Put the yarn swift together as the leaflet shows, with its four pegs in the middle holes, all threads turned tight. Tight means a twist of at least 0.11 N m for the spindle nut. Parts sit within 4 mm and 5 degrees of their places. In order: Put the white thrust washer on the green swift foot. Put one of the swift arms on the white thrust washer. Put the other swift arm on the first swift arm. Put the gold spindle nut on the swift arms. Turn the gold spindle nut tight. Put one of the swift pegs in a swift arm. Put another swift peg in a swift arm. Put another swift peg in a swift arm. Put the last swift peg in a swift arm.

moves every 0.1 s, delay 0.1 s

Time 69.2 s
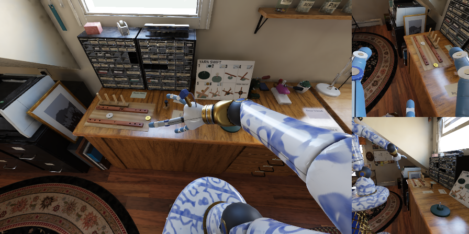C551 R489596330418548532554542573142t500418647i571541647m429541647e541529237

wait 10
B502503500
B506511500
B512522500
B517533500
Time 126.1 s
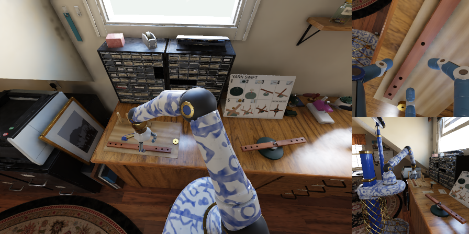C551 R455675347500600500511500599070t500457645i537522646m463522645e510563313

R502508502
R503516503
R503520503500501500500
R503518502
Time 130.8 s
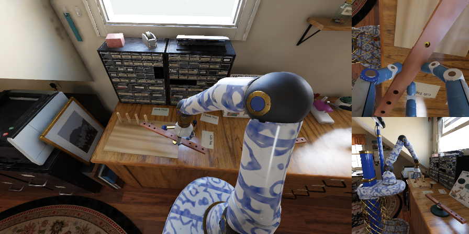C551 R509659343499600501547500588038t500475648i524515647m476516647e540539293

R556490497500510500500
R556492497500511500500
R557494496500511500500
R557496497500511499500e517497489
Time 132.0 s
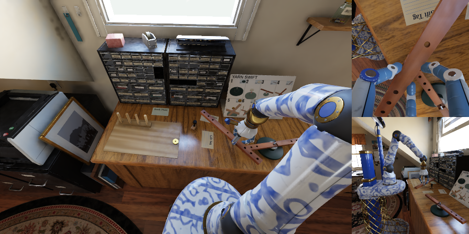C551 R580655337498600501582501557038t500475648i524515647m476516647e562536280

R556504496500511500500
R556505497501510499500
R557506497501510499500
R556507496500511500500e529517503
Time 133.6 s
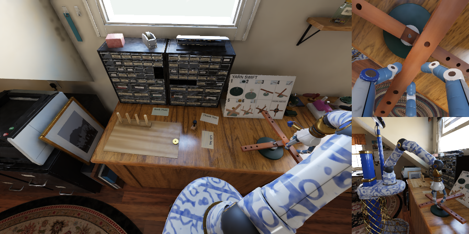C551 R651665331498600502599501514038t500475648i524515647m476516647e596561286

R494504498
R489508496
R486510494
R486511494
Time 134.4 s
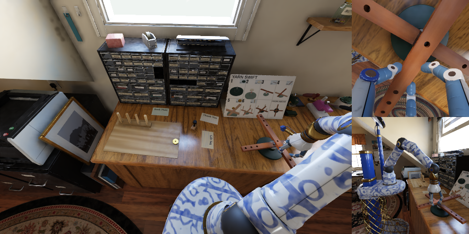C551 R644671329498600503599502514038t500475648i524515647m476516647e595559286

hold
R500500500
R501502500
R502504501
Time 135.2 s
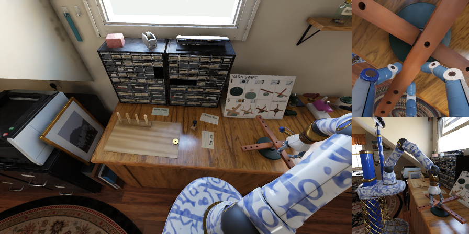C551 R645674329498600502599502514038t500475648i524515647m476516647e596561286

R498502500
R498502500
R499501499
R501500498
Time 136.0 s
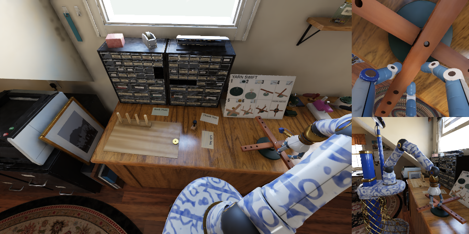C551 R645675329498600502599502514038t500475648i524515647m476516647e597562286

R497499501
R497500499
R499500499
R501501499
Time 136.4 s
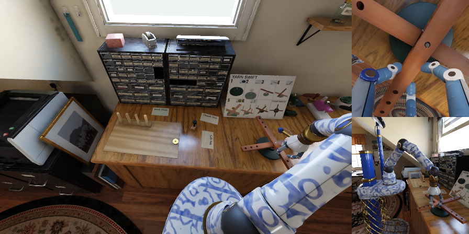C551 R644675329498600503599502514038t500475648i523516647m476515647e596561287

R502502500
R501503500
R499502500
R498502500
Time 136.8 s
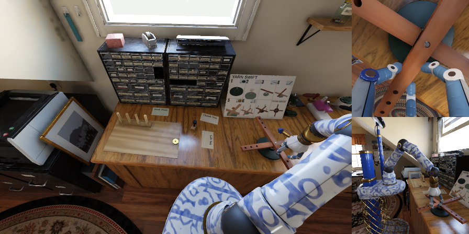C551 R644676329498600502599502514038t500475648i523516647m476515647e597562287

R499501499
R501500498
R503499499
R503500501
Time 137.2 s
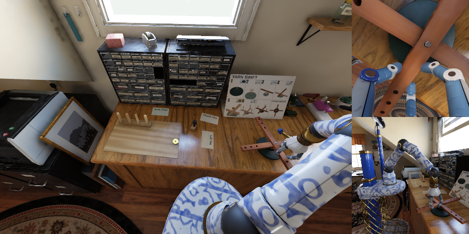C551 R644677328498600503599502514038t500475648i524515647m476515647e597562287

R501500502
R498500502
R497500501
R497500499
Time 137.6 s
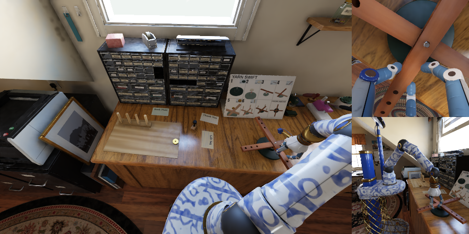C551 R645677329498600502599502514038t500475648i524515647m476515647e597563287

R499500499
R501501499
R502503500
R501504500
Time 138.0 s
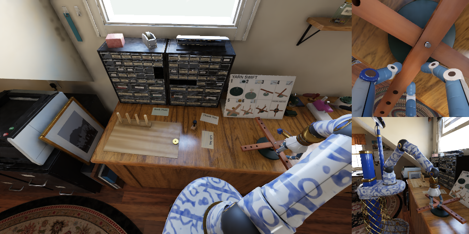C551 R644678329498600503599502514038t500475648i523515647m476515647e597562287

hold
hold
hold
Rt500494499i505503500m495503500
Rt500495498
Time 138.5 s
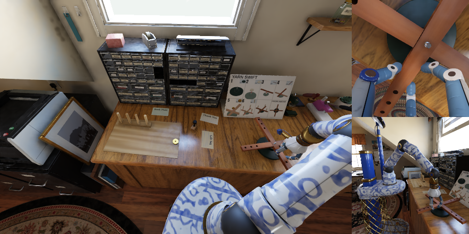C551 R645679329498600503599502514038t500475648i523515647m476515647e597563287

Ri504502499m495503500
R500500500t500494499i505503500m496502500
Rt500491500i502500500m499500500
Rt500490500
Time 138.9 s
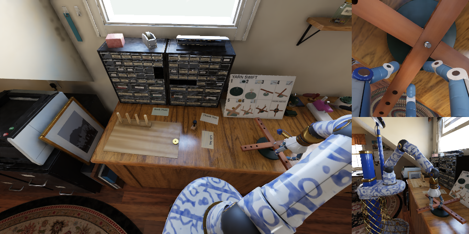C551 R645679329498600503599502514051t500468646i529518647m471518647e598563287

Rt500494500
Rt500498500i500499500m500499499
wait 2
R501495499t500501494i504502493m496502493
R501488499t500505490i499499487m501499487
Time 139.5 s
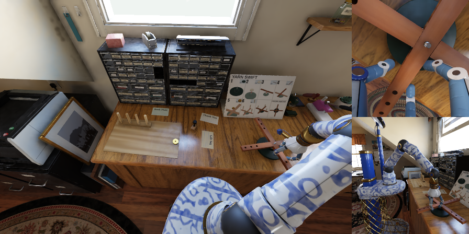C551 R645679329498600503599502514056t500460647i530517647m471517646e598563287

R498477500t500507487i498499487m501499487
R493470501500499500500t500506496i501500500m499500500
R479472504500492499500t500497502i501500499m499501499
R465479507500486499500t500499500i499499497m501500498e480478493
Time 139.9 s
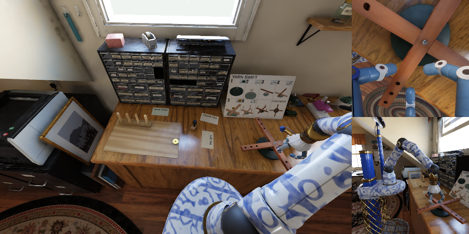C551 R644670329498600503599502514049t500467635i528516635m472516635e594558285

R454484508499482499500t500500497i498499495e478479493
R451486508499481500500t500504497i499500499m501499499e477480495
R451488508499481500500t500505497i495497498m505497497
R453489508500481500500t500501499i499500500m500499500
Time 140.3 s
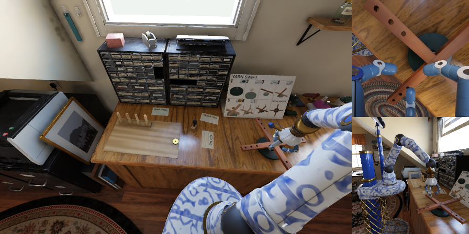C551 R627662332499600502593500537048t500467635i528516633m473516633e585549283

R453491508500481500500t500502499i496497497m504498497
R452492508500480500500t500498500i503501500m497501500
R450493508499481500500
R449494508499481500500t500499499i503502501m497502501
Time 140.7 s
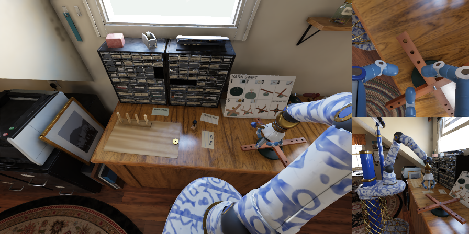C551 R607658336499600502578499562042t500469634i525514632m475514631e575542281

R447495509500481500500
R447496509500481501500
R446497510499481501500
R445498510499481500500
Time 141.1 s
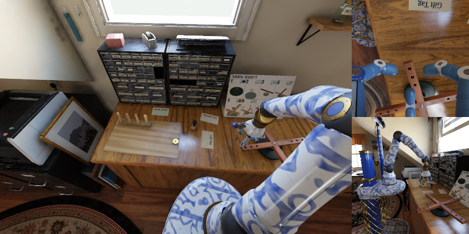C551 R585656340499600502558499581047t500468633i527516633m472516632e566538282

R447500509500481500500
R450501508500481500500e491500506
R451503508500481500500
R451506508500481501500
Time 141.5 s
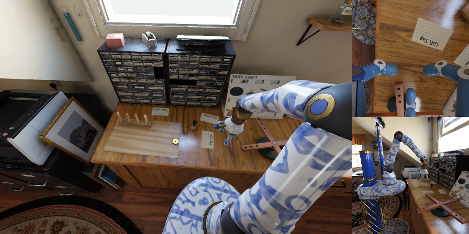C551 R563656344500600501533499594047t500468633i527516633m472516632e560538284

R451508508500481501500
R451509508500481500500
R450511508500481500500
R450513508500481500500
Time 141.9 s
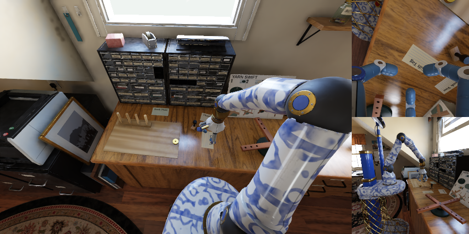C551 R542659348500600500506500600047t500468633i527516633m472516632e555540291

R451516508500481501500
R450518508500481501500
R450519508500481500500
R450521508500481500500
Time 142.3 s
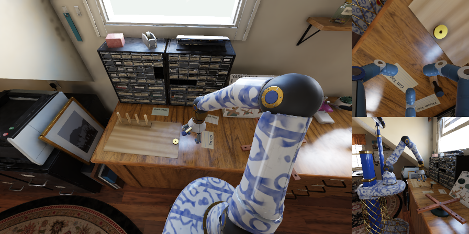C551 R522666352500600500478500598047t500468633i528516633m472516632e549546301

R453521508501482501500e482523527
R458519507501483501500
R468515505501487500500
R477510504501491500500
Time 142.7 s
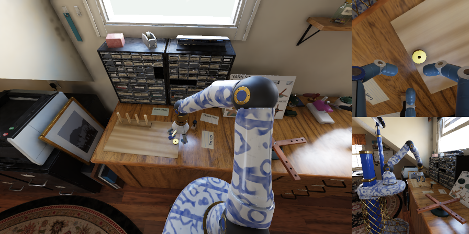C551 R502675356500600499453501588047t500468633i528516633m472516632e541555313

R489505502501495501500
hold
R500499500500500500500
R500499500
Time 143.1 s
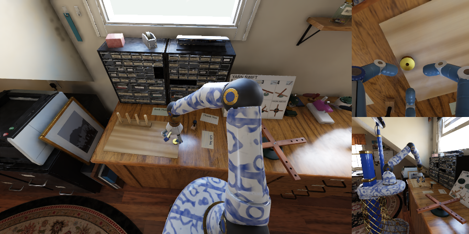C551 R496678357500600500445500584047t500468633i528516633m472516632e538558316

hold
hold
hold
R502509500
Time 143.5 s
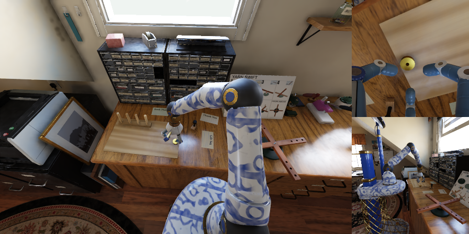C551 R496678357500600500446500584047t500468633i528516633m472516632e537558316

R504518501
R505523501
R504522500
R503518500
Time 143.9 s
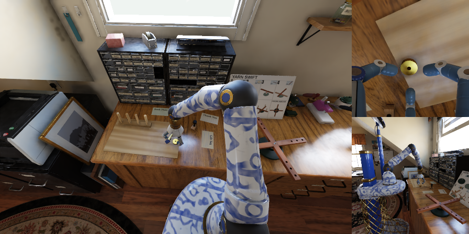C551 R498685357501600500446501584047t500468633i528516633m472516632e537562318

R501515500
R501513500
R500512500
R500507500
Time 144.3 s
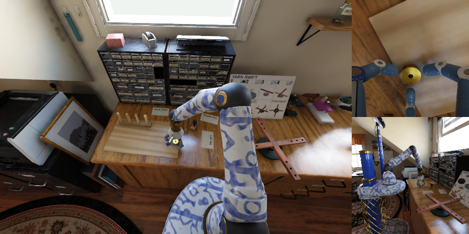C551 R498692357501600500445501584047t500468633i528516633m472516632e535566321

hold
hold
hold
Rt500504500i496498500m504497500
hold
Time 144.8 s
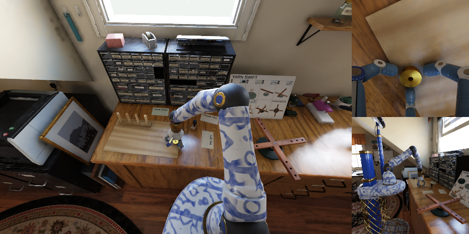C551 R498693357501600500446500584047t500468633i528516633m472516632e535567322

Ri496498500
Rt500505500i496497500m504498500
Rt500506500i496497500m504498500
Ri496497500m504498500
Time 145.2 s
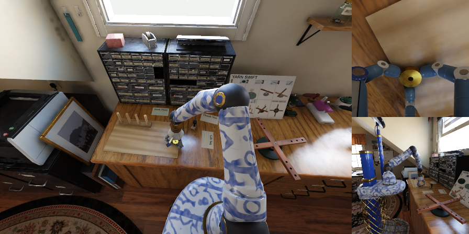C551 R498693357501600500446500584038t500473633i523513633m477513632e535567322

Rt500503500i495498500m504498500
Rt500498500i499500500m501500500
Rt500501498i496498497m503498498
Rt500504497i493496495m507496496
Rt500506497i490495494m509495495
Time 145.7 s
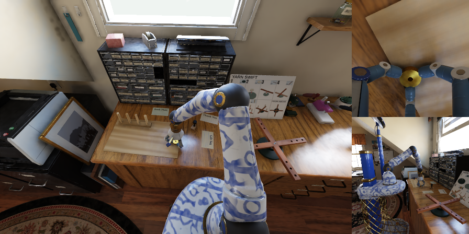C551 R498693357501600500446500584031t500476632i520511633m479511632e535567322

hold
R500498500t500503498i495498497m506498497
R500495500
R500491500
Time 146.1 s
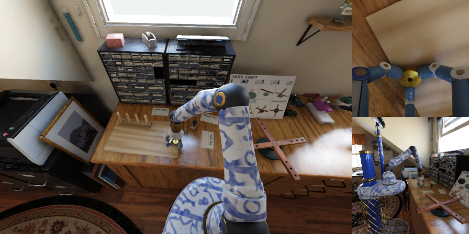C551 R498692357501600500446500584029t500477632i520511632m480511632e535567322

R500487500t500503499
R500488500
R500493500i493497497m506497496
Rt500504498m507496496
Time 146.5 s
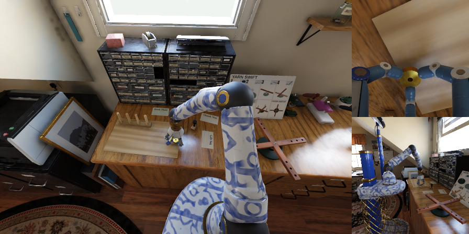C551 R498688357500600500446500584030t500477632i520511632m480511632e536564320

Rt500505497i492496496m508496495
hold
R505496500500498500500
R515489499500495500500
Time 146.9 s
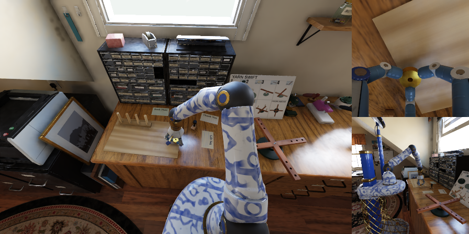C551 R498688357500600500445500584029t500477632i520511632m480511631e536564320

R526480498500491500500m508496496
R535473497500487500500
R541469498500485500500e538480479
R545468497500485500500e539481476
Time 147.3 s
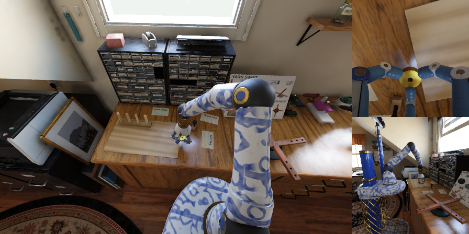C551 R510679356500600500434500575029t500477632i520511632m480511631e544558315

R547469497500485500500
R548472497500485499500
R549474497500484499500
R551476497500484499500
